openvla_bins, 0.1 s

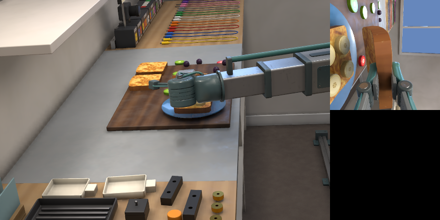R 75 -99 1650, 14 -23 96, -8 -97 -22, 14. Base. Camera 1538, -10 -92 -39

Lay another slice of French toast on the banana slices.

128 134 128 128 128 128 34 128 128 128
